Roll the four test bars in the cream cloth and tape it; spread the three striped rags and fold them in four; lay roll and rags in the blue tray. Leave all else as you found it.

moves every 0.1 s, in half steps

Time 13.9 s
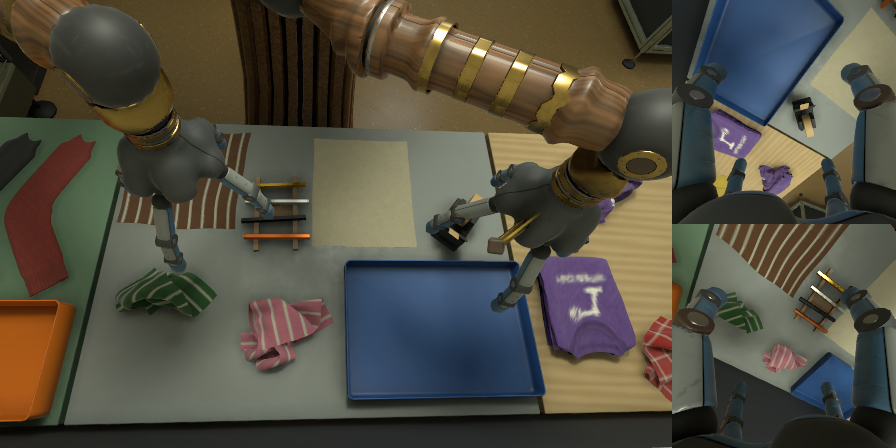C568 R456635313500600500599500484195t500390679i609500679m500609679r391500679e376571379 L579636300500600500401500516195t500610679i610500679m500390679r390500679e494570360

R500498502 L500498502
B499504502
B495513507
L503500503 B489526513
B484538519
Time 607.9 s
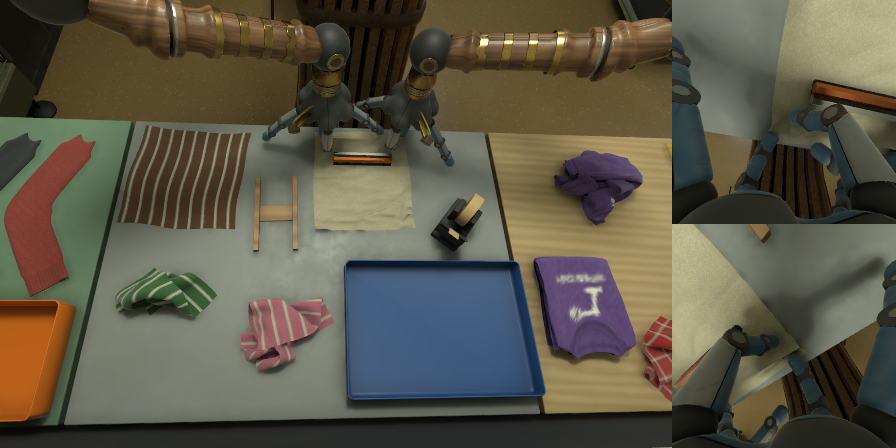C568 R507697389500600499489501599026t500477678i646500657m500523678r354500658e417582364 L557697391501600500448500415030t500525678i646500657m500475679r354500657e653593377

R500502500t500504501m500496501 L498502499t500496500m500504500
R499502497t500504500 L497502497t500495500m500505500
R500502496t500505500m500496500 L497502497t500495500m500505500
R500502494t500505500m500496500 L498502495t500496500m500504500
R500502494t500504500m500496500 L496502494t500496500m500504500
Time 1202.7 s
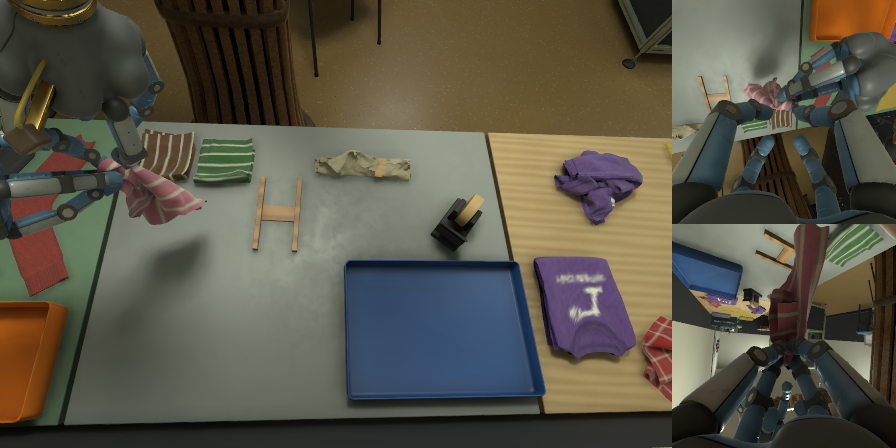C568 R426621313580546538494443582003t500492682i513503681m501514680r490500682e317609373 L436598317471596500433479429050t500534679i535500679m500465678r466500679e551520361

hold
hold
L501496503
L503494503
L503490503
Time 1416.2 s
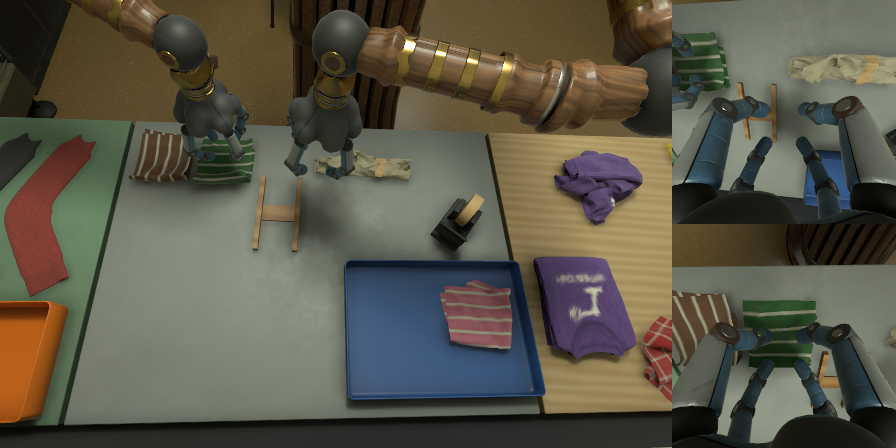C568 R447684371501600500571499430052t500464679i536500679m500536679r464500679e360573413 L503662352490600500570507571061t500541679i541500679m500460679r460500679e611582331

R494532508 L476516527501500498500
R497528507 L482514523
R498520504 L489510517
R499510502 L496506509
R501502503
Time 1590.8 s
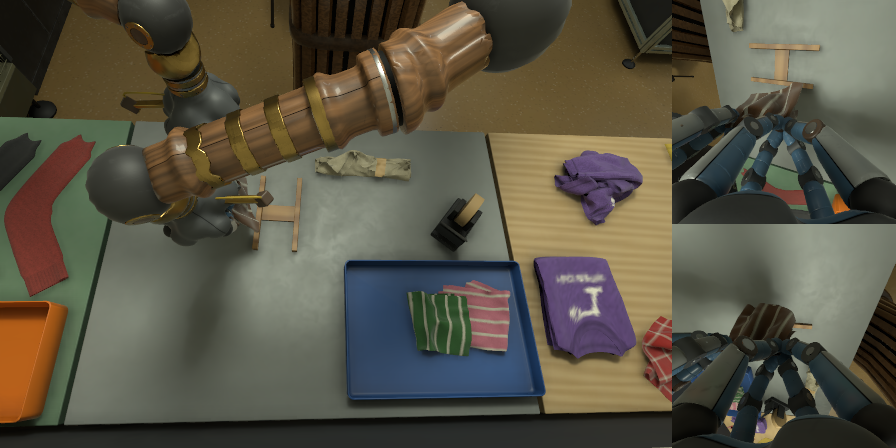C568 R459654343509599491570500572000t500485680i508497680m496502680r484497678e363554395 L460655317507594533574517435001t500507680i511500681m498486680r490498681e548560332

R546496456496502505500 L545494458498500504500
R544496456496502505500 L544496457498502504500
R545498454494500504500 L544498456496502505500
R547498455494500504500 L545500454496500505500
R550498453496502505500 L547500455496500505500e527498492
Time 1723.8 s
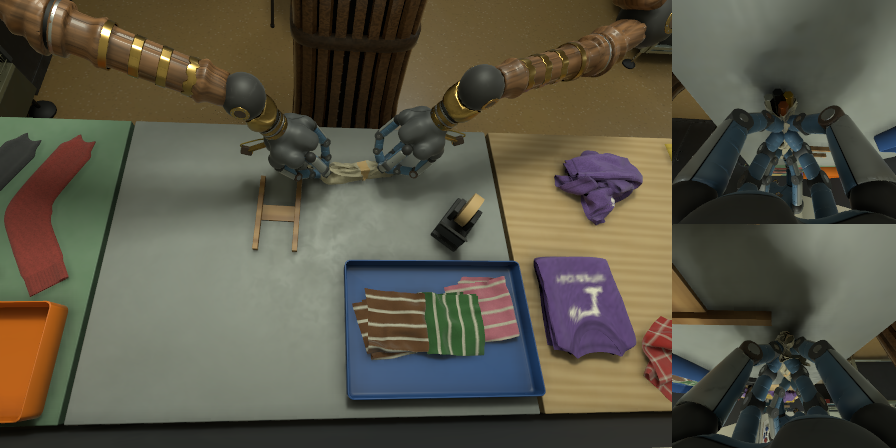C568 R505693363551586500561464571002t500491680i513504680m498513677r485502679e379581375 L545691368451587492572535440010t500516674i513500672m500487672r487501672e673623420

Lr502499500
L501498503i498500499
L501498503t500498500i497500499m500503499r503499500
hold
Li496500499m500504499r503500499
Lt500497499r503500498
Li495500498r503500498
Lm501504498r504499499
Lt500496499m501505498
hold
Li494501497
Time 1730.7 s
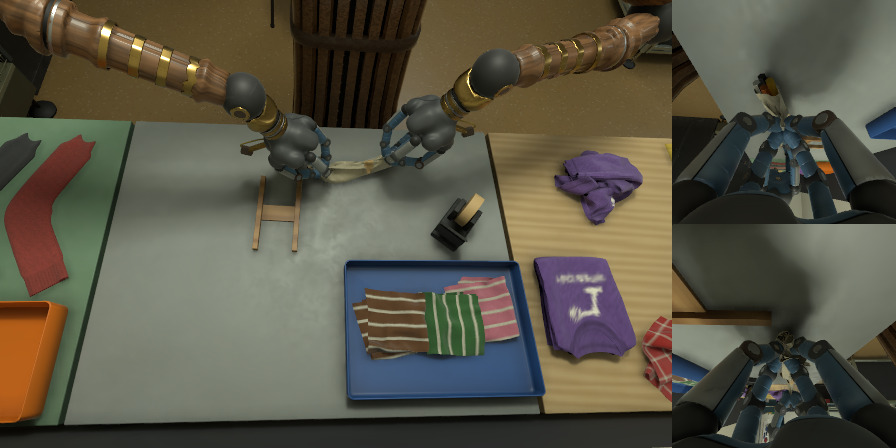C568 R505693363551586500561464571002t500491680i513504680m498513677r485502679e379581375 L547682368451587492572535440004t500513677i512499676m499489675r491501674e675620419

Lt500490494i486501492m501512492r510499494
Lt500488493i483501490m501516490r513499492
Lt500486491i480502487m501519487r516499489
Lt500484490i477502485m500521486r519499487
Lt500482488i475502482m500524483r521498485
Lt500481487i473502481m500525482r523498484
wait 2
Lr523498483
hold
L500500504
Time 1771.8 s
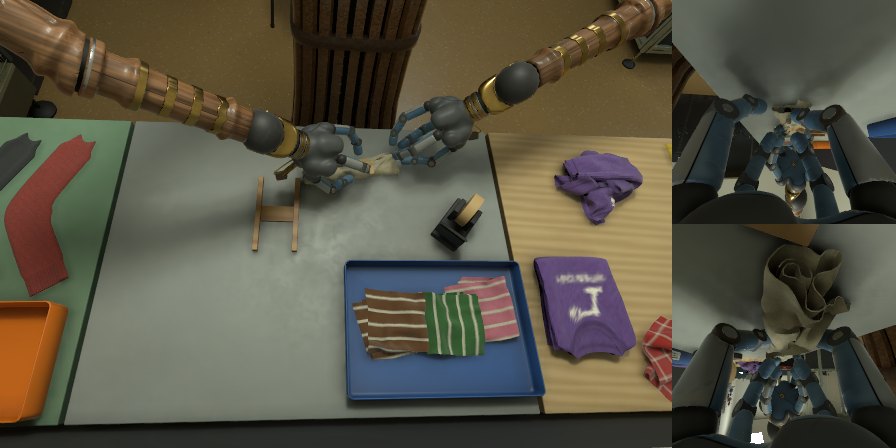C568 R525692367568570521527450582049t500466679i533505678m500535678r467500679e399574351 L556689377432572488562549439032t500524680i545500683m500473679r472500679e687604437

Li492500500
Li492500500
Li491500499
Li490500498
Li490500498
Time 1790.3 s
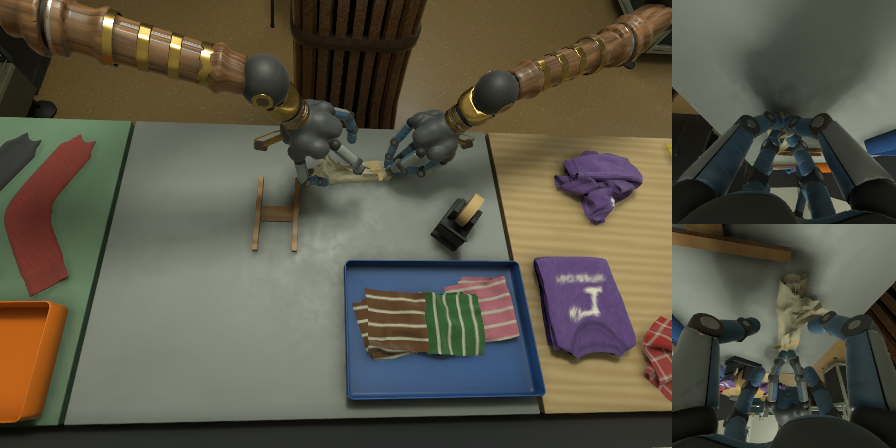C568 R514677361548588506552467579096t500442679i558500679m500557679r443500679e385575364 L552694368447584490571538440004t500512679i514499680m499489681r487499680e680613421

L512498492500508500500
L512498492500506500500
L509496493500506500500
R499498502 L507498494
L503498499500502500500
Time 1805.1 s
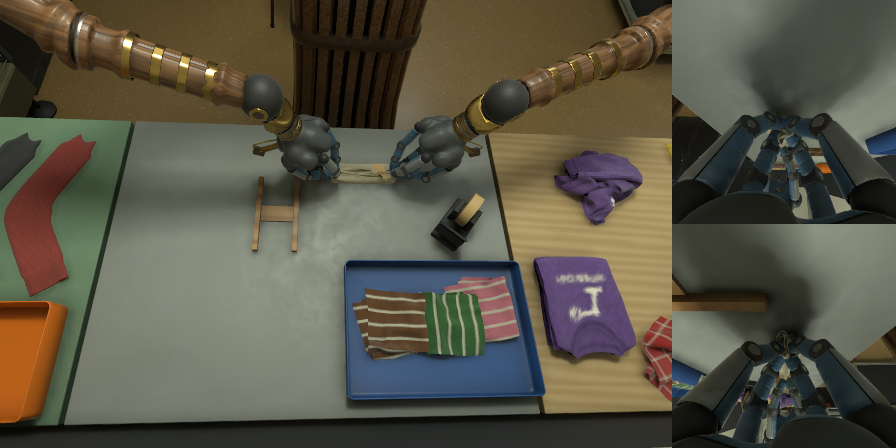C568 R511695364548587500562466571003t500490680i515502681m500513681r488503680e382591375 L555693365446584494566538436004t500512679i513499680m500489681r487499680e683608415

hold
hold
hold
hold
hold
hold
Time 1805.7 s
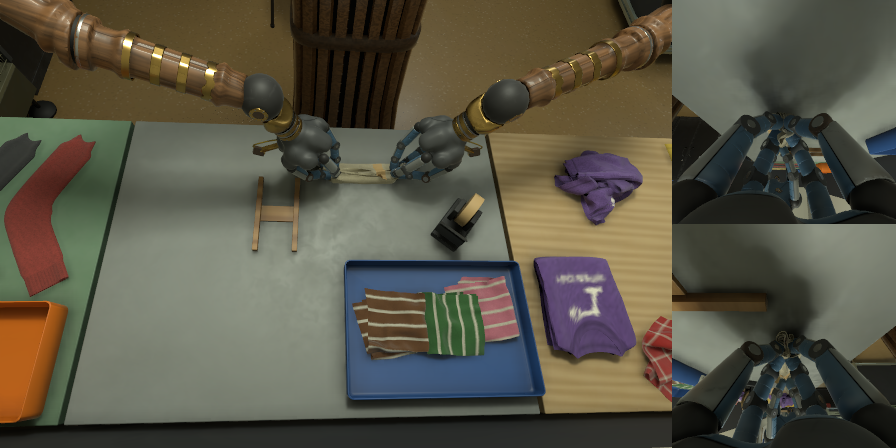C568 R511695364548587500562466571003t500490680i515502681m500513681r488503680e382591375 L555693365446584494566538436004t500512679i513499680m500489681r487499680e683608415

hold
hold
hold
hold
hold
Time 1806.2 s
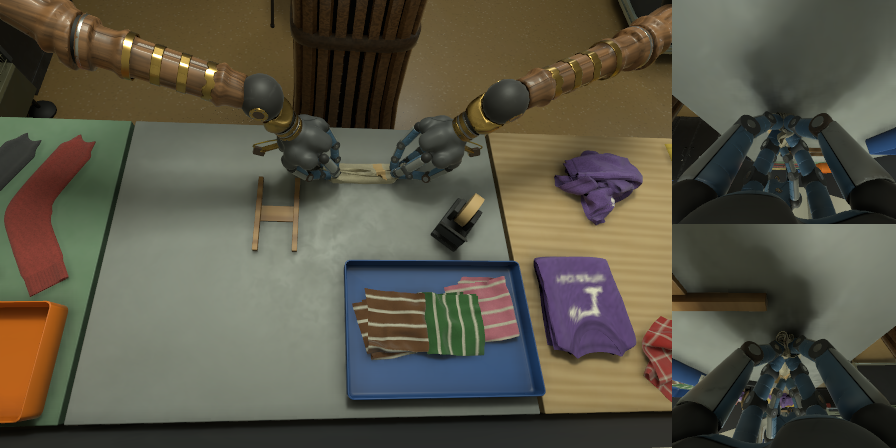C568 R511695364548587500562466571003t500490680i515502681m500513681r488503680e382591375 L555693365446584494566538436004t500512679i513499680m500489681r487499680e683608415

hold
hold
hold
hold
hold
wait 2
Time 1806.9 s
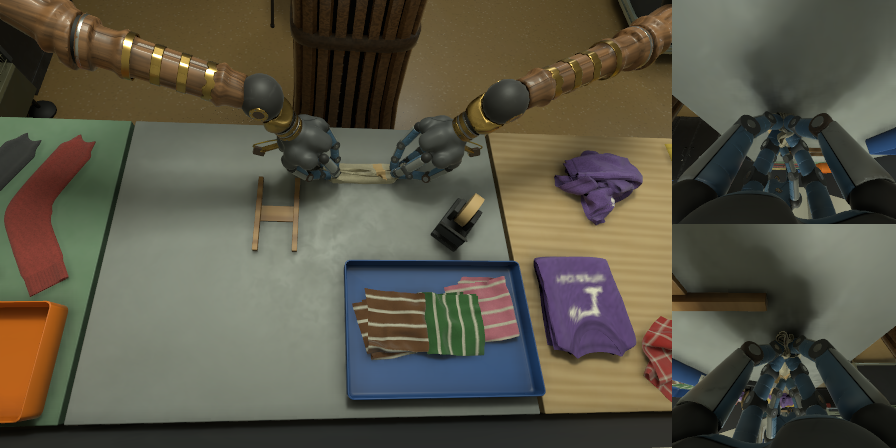C568 R511695364548587500562466571003t500490680i515502681m500513681r488503680e382591375 L555693365446584494566538436004t500512679i513499680m500489681r487499680e683608415

Lm500538470
hold
hold
hold
hold
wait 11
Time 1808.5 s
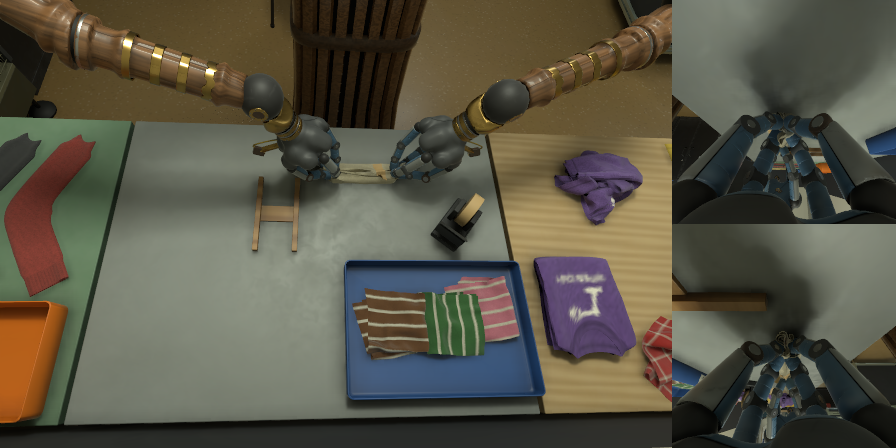C568 R511695364548587500562466571003t500490680i515502681m500513681r488502680e382591375 L555693365446584494566538436004t500512679i513499680m500489681r487499680e683608415

hold
hold
hold
hold
hold
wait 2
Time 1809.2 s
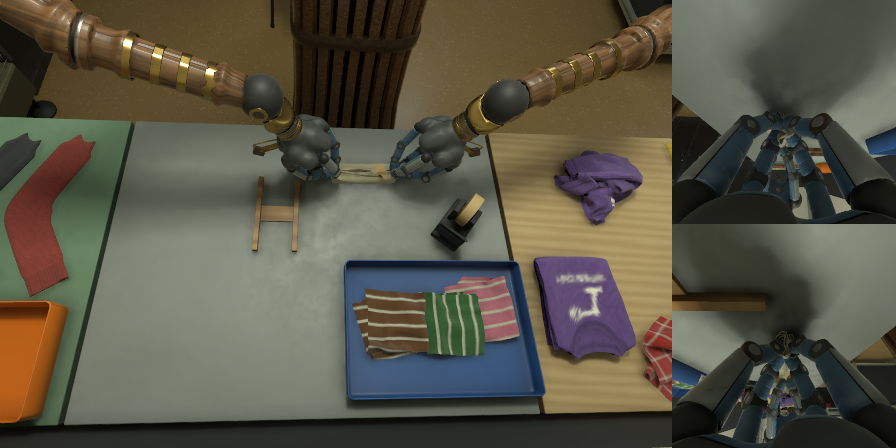C568 R511695364548587500562466571003t500490680i515502681m500513681r488502680e382591375 L555693365446584494566538436004t500512679i513499680m500489681r487499680e683608415

hold
hold
hold
hold
hold
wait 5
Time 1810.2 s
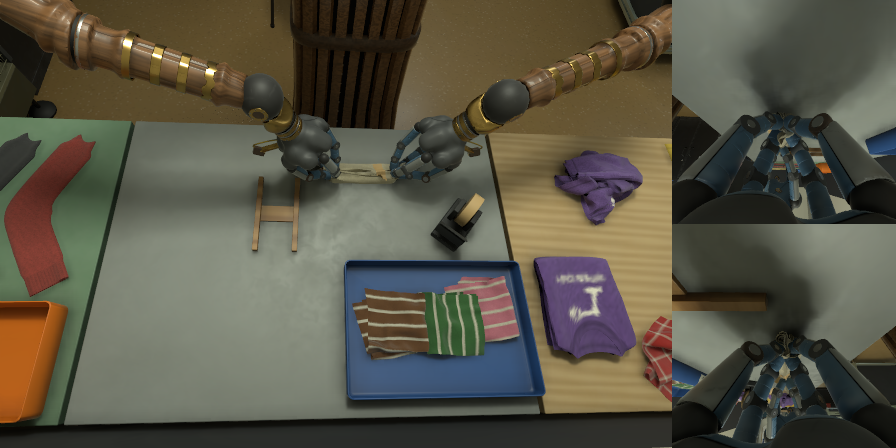C568 R511695364548587500562466571003t500490680i515502681m500513681r488502680e382591375 L555693365446584494566538436004t500512679i513499680m500489681r487499680e683608415

hold
hold
hold
hold
hold
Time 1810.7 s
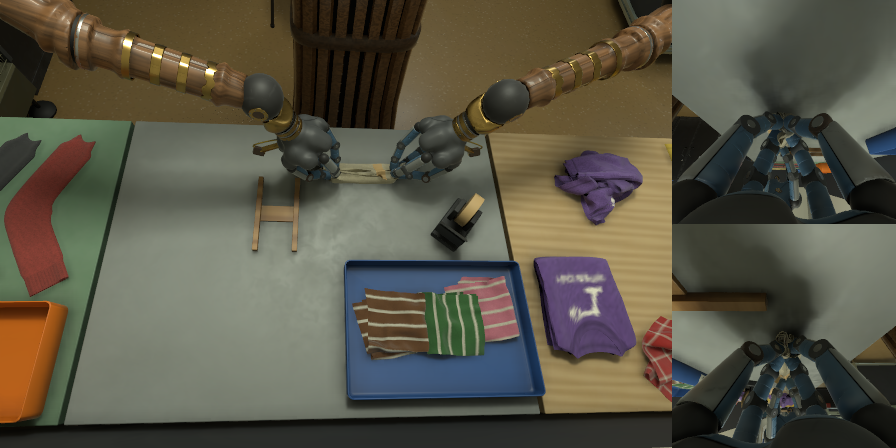C568 R511695364548587500562466571003t500490680i515503681m499513681r488502680e382591375 L555693365446584494566538436004t500512679i513499680m500489681r487499680e683608415

hold
hold
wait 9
R499502502 L499498502
R499500502 L499496502
R499498502 L499494502
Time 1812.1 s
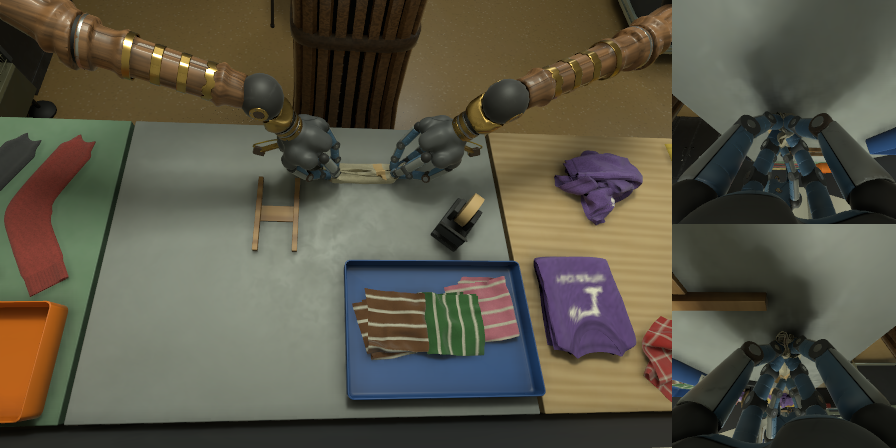C568 R511695364548588500562466571003t500490680i515503681m499513681r488502680e382591375 L555693365446584494566538436004t500512679i513499680m500489681r487499680e683608415

R499498502 L499494502
R499496502t500526483i463497475m501465475r536498475 L499494502
R501492503t500520488i471497482m501472482r528498482 L499492502
R501492503t500515492i478497488m501479488r521498488 L499492502
R501492503 L500492500
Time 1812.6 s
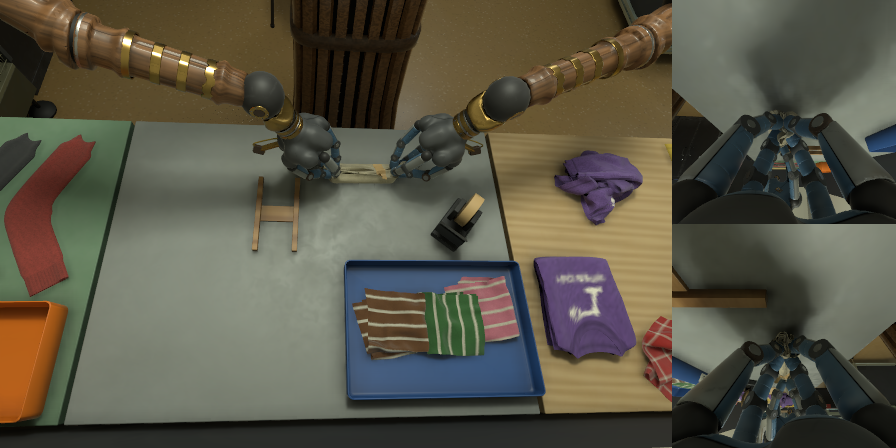C568 R511694364548588500562466571003t500490681i515502681m499513681r487502681e382591375 L555692365446584494567538436004t500512679i513499680m500489681r487499680e683607415

R501490503t500516491 L500492500
R501490503i477498487r522498487 L499492502
R501490503 L498492504
R501490503 L499492502
R499492502 L499490502
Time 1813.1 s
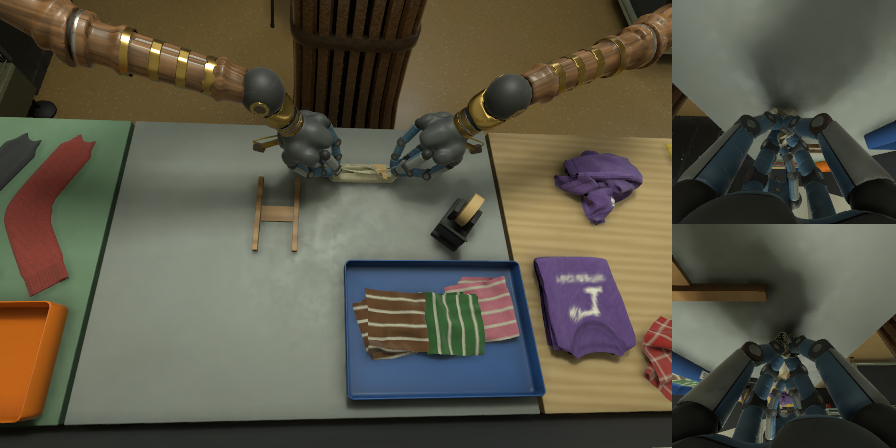C568 R511692364548588500562466571003t500490681i515502681m499513681r487502681e382590375 L555690365446584494567538436004t500512679i513499680m500489681r487499680e683607414

R499492502 L499490502
R501492503t500517490i476498485m501477486r524498486 L499492502e499502502
R501492503t500520488i472498483m501474483r527498483 L499492502
R498492504t500522486i469498480m501471480r531498480
R499492502t500519488i472498483m501474483r527498483 L499494502
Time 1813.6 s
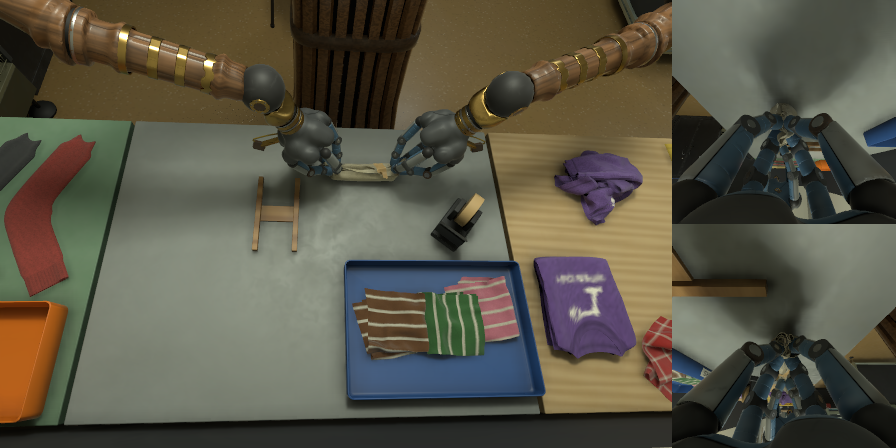C568 R511690364548588500562466571003t500490681i515502681m499513681r487502681e382589374 L554688365446584494567538436004t500512679i513499680m500489681r487499680e683607415

Rt500522486i469498480m501471480r530498480 L499494502
R501496503t500524485i466498477m501468478r534498477
Rt500526483i463498474m501465475r537498474
Rt500528481i460498471m501462472r540498471
hold
hold
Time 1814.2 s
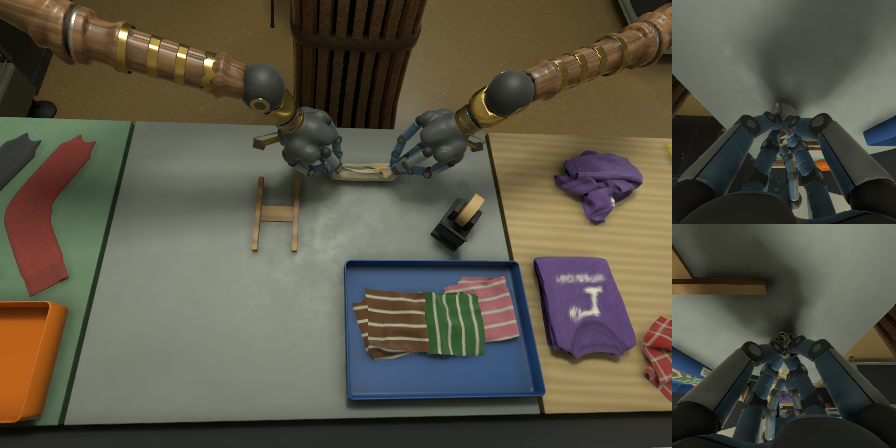C568 R512690364548588500562466571002t500490681i515502681m499512680r487501681e382589374 L554688365446584494567538436004t500512679i513499680m500489681r487499680e683607415

hold
hold
hold
hold
Rt500526483i463498474m501465475r537498474
Rt500528481i461498471m501463472r540499471
hold
hold
hold
hold
hold
hold
hold
hold
hold
hold
Rr540499470
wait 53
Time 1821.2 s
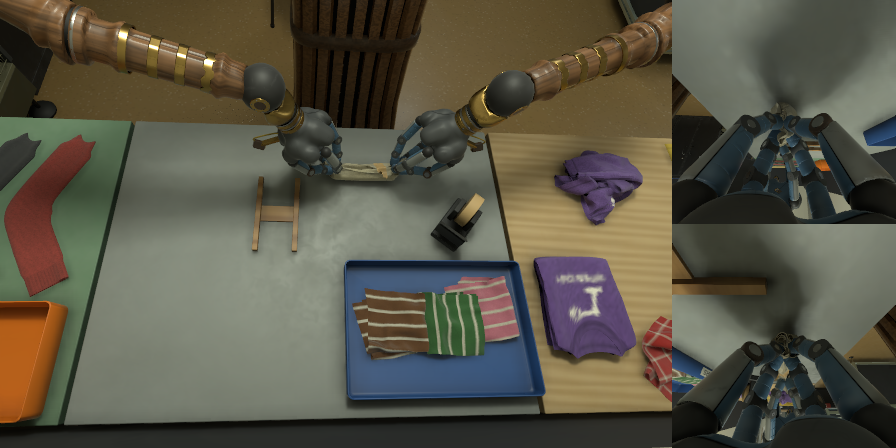C568 R512690364548588500562466571002t500490681i515502681m499512680r487501681e382589374 L554688365446584494567538436004t500512679i513499680m500488681r487499680e683607415

R499496502 L501496503
R499494502 L501494503
R499494502 L500492500
R499494502 L500492500
R498492504 L499492502
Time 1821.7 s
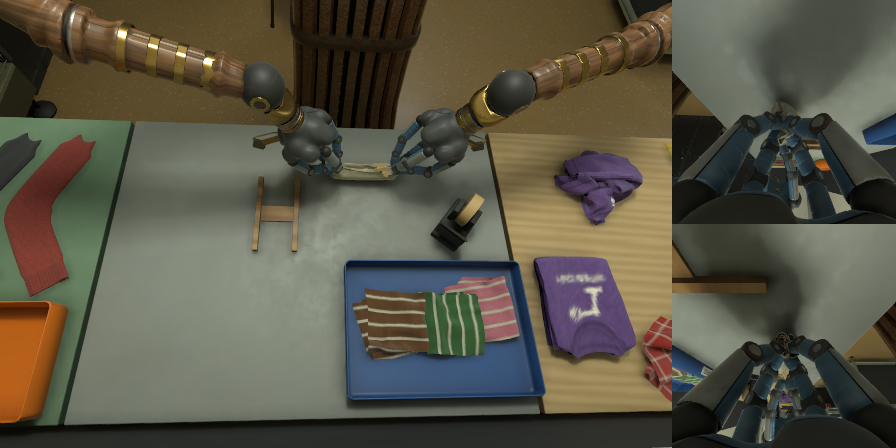C568 R512689364548588500562466571002t500490681i515502681m499512680r487501681e382588374 L554687365446584494567538436004t500512679i513499680m500488681r487499680e684606414

R498490504 L499490502500502500500
R499490502m501463472 L499490502
R499492502 L501488503
R499492502 L501488503
R499492502 L499488502
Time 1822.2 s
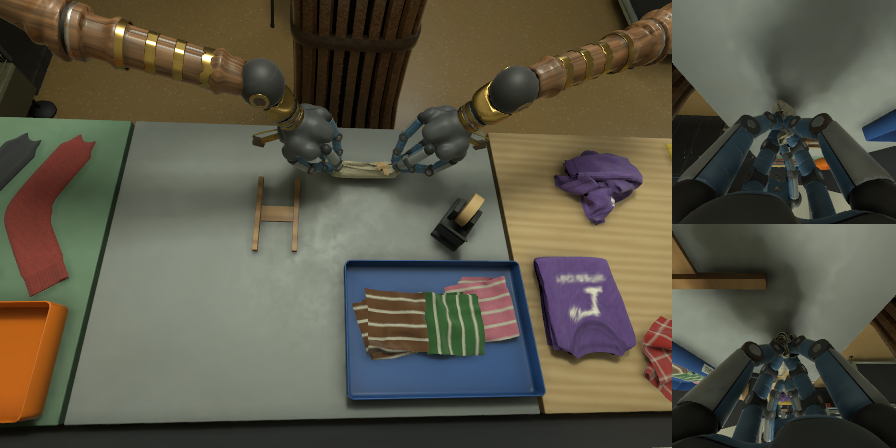C568 R512687364548588500562466571002t500490681i515502681m499512680r487501681e382587374 L554685365446584494566538435004t500512679i513499680m500488681r487499680e684605413

R499492502 L499490502
R499490502 L499490502
R499490502 L499490502500502500500
R499490502 L500490500
R499492502 L500492500
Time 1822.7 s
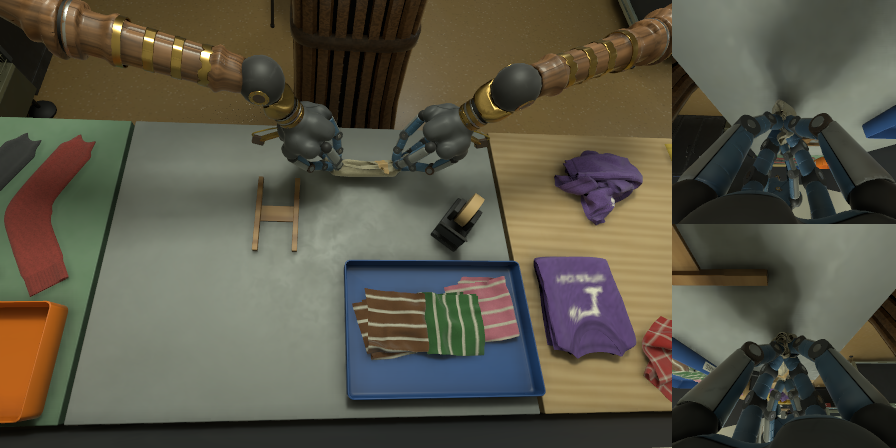C568 R512685364548588500562466571002t500490681i515502681m499512680r487500681e381586374 L554683365446584495565538435004t500512679i513499680m500488681r487499680e684604412

R498494504 L499492502
R498494504
L501494503
R501496503
hold
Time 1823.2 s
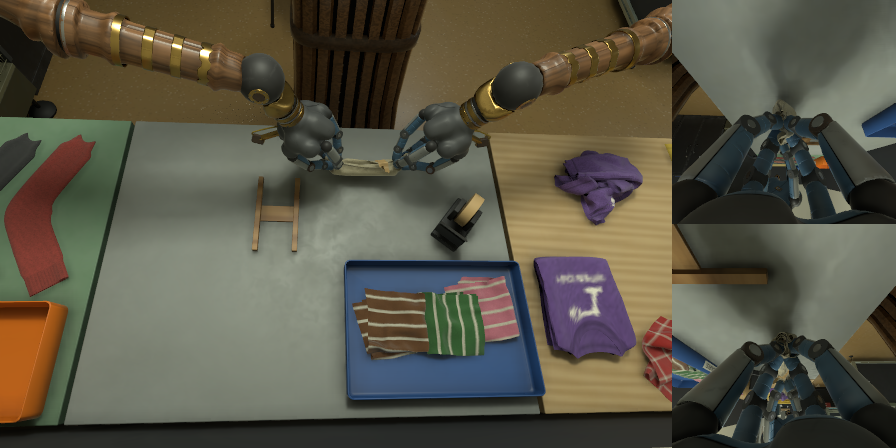C568 R512685364548588500562466571001t500490681i515502681m499512680r487500681e381586374 L554682365446584495565538435004t500512679i513499680m500488681r487499680e685603412

hold
hold
hold
hold
hold
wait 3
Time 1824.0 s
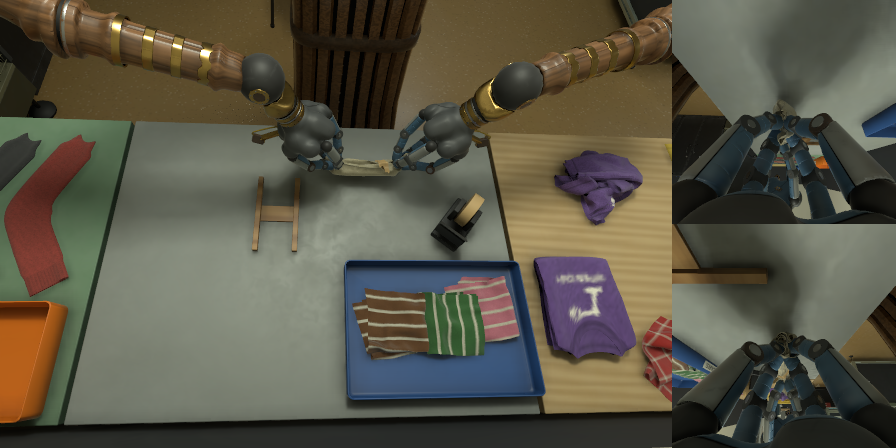C568 R512685364548588500562466571001t500490681i515502681m499512680r487500681e381586374 L554682365446584495565538435004t500512679i513499680m500488681r487499680e685603412

hold
hold
hold
hold
hold
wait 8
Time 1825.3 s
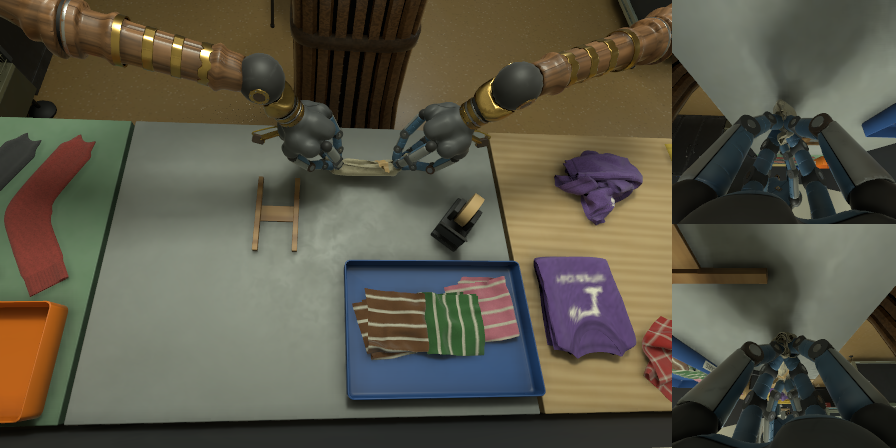C568 R512685364548588500562466571001t500490681i515502681m499512680r487500681e381586374 L554682365446584495565538435004t500512679i513499680m500488681r487499680e685603412

hold
hold
hold
hold
hold
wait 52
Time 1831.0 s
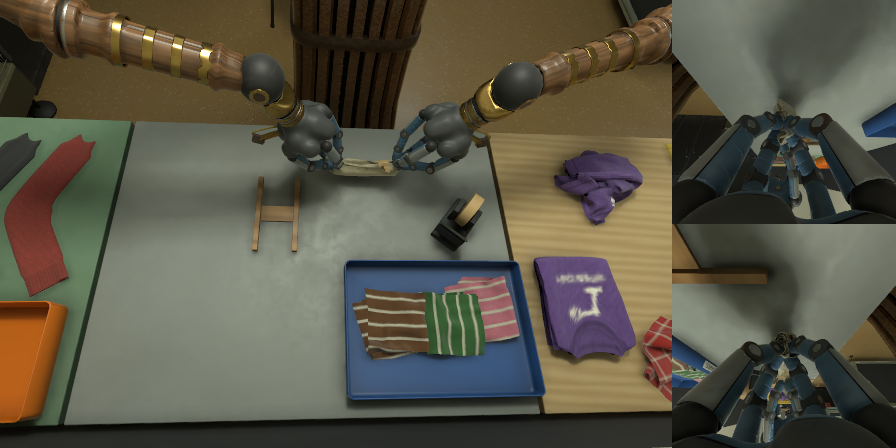C568 R512685364548588500562466571001t500490681i515502681m499512680r487500681e381586374 L554682365446584495565538435004t500512679i513499680m500488681r487499680e685603412

hold
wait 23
R498494499 L500494500
R499492497 L499490497498500499500
R500490496 L500488494
R499488493498500499500 L501488492
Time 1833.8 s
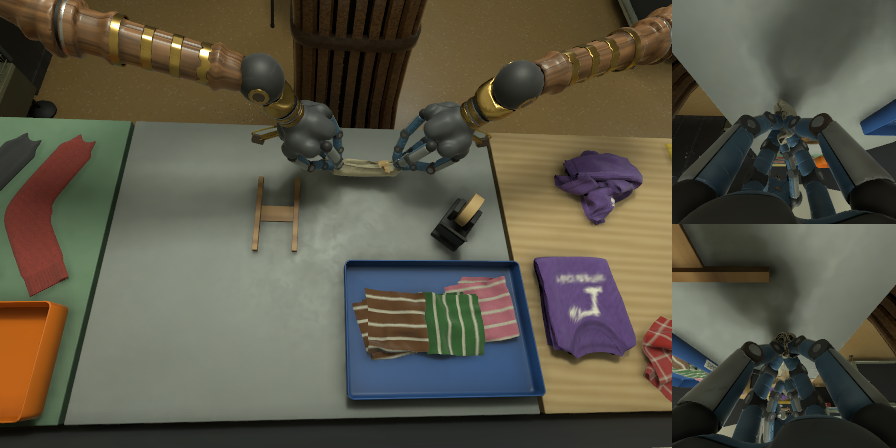C568 R512684363548588500562466571001t500490681i515502681m499512680r487500681e381585373 L554681364446584495566538435004t500512679i513499680m500488681r487499680e685603411

R498488488 L500486489497502501500
R499488487 L501484487
R500486485497500501500 L500484485
R500484485 L500484485498500499500e498500490
R501486483 L501484483
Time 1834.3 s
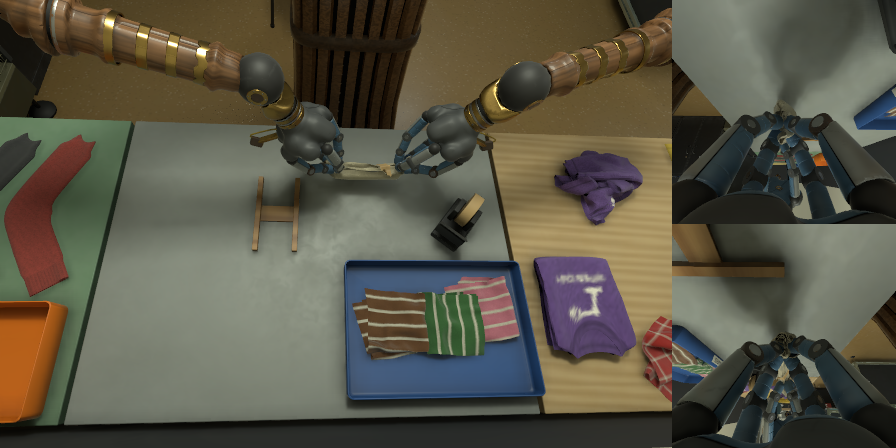C568 R512681359548588498562468571001t500490681i515502681m499512680r487500681e382581371 L554677360446584494565537433004t500512679i513499680m500488681r487499680e685601408

R500486480498500499500 L501484481497500501500
R500486478 L500484478
R500486478498502499500e502492494 L500484478498500499500
R500486478496502498500 L500484478498500499500
R498486478 L501486477497502501500
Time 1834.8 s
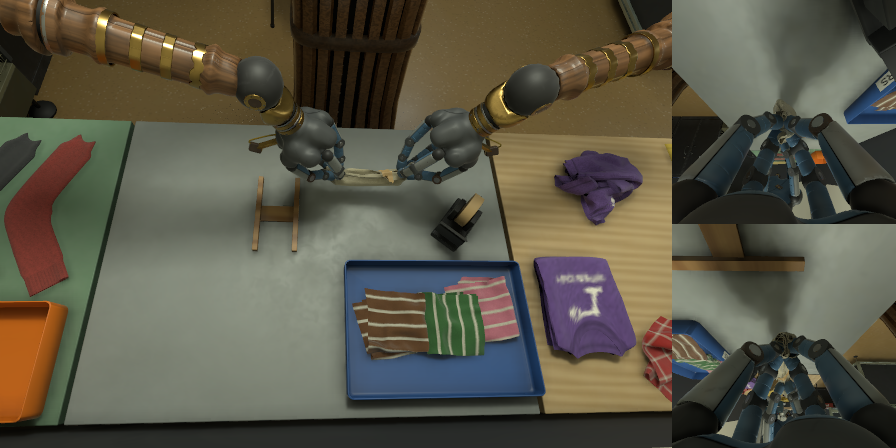C568 R512678353548588497562468572001t500490681i515502681m499512680r487500681e382579369 L554674353446584493565536433004t500512679i513499680m500488681r487499680e684599404

R498488478497500501500 L501488477497502501500
R501490477 L501488477
R502492475497500501500 L503490477496500498500
R501492472496500500500 L503490473494500500500
R502492470 L502490468
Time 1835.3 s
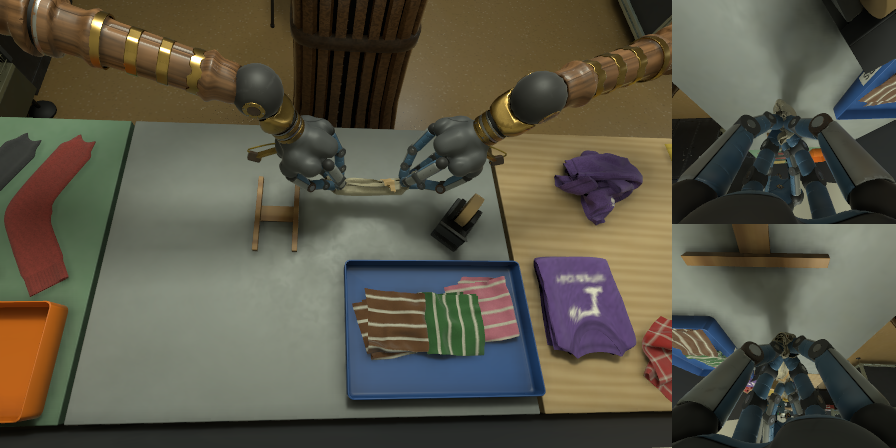C568 R512676346548588495562470572001t500490681i515502681m499512680r487500681e384575366 L555672347446584492564534431004t500512679i513499680m500488681r487499680e684597400

R500490468496500498500 L503490467496500500500
R502490464494500498500 L504490465496502500500
R503492460494500500500 L505490463496502500500
R503492460496500500500 L504490458496500500500
R504492458496500500500 L505490457496500500500
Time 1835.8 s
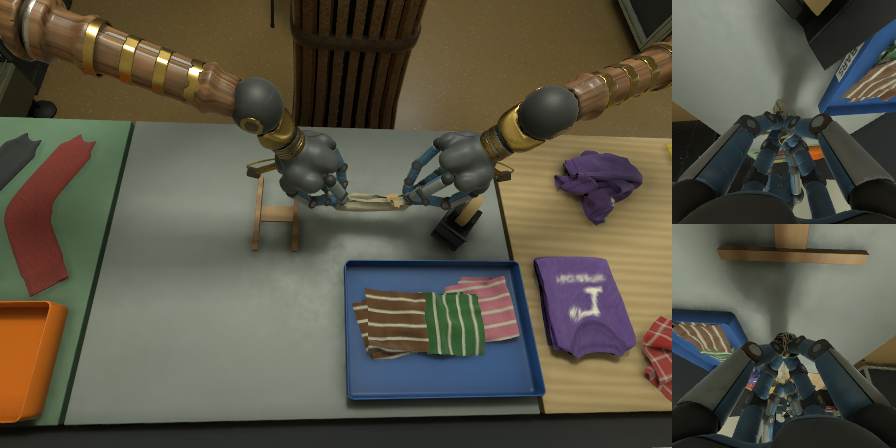C568 R513674335548587492562473573001t500490681i515502681m499512680r487500681e386572362 L556669335446583489563532429004t500512679i513499680m500489681r487499680e683595394

R505490457496500500500 L507490457496502500500
R505492457496500500500 L508492456494500500500
R505492457 L508492456
R506492455496502500500 L505492457496500498500
R506492455494502500500 L508494456496502500500
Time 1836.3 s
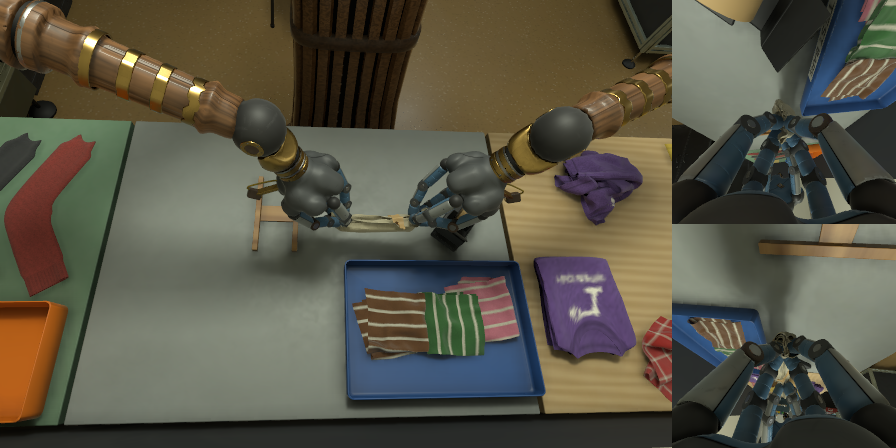C568 R515673322548587489562475574002t500490681i515502681m499512680r487501681e390568357 L557668322446583487563529428004t500512679i513499680m500489681r487499680e681592388

R505496457 L507494457496502500500
R506496459496500500500 L509494458494500500500
R508494460496500500500 L509494458
R510494461496500500500 L510496461496500500500
R512496460494500500500 L512496462496502500500
